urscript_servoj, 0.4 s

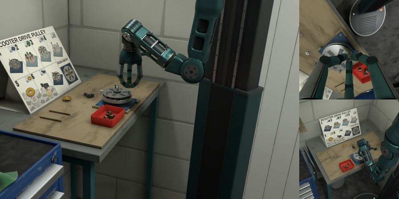R joints 64 -2 123 -36 -99 -128, 154 -296 112, 0 0 -100, 63 78 0, 8, tips 0 -13 152, 11 6 151, -11 6 151. Torso joints 845. Base. Camera 1057 730 594, -66 -66 -37, -72 69 6
servoj([1.1162, -0.0285, 2.1436, -0.6287, -1.7333, -2.2369])
rq_move(241)
set_thumb([0.000, -0.013, 0.152])
set_index([0.011, 0.006, 0.151])
set_middle([-0.011, 0.006, 0.151])
set_torso([0.845])
set_base([0.000, 0.000, 0.0000])

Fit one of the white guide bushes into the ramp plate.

servoj([1.1164, -0.0340, 2.1286, -0.6268, -1.7164, -2.2249])
rq_move(255)
set_thumb([0.000, -0.003, 0.147])
set_index([0.002, -0.001, 0.146])
set_middle([-0.001, -0.001, 0.146])
set_base([0.000, 0.000, -0.0002])
